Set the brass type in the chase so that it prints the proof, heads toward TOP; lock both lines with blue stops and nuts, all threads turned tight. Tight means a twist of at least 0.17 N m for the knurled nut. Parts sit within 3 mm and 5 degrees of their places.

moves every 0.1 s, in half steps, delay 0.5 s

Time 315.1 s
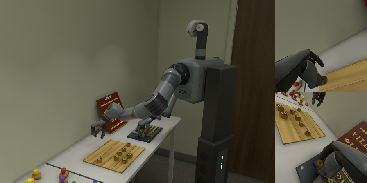C516 R512697660499600499400499507016t515530623i525563624m506561623r487540562e590606719 L441674601497600501597503478016t516476623i525432625m506456575r487460566e521597529

R498500496503568500500t500499500m500502500
R500500497501520498500t500498500i500502500m500502500e485496480
R500496500500460500500t501497500i500502500m500502500
R500494500499412502500i500503500m500502500e511464593
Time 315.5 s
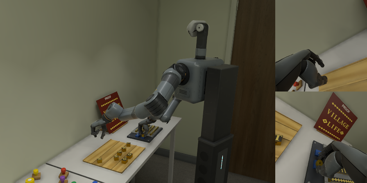C516 R512697660499600500437500578016t516529623i525562624m506561624r487540559e589622703 L441674602497600501597503478016t516476623i525432625m506456575r487460566e521597529

R502496501499392502500
R503498503500388500500m500501499e516436602
R502500501498388499500i500501500m500502500r500500502
R500500500497388500500t501499500i500501500r500500504e508422577
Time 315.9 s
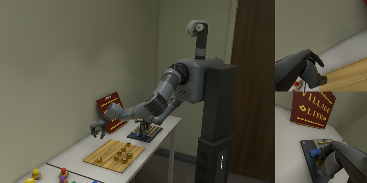C516 R511697660501600501482499598020t515528623i525565625m506564624r487540560e585627688 L441675601497600502597503478016t516476623i525432625m506456575r487460566e521597529

R502500501497388500500i500501500m500502501r500500505
R500498503497388500500i500501500r500500504e488420542
R499498502497390500500m500501501
R499498502497390500500t500503500i500497500m500498500r500500502
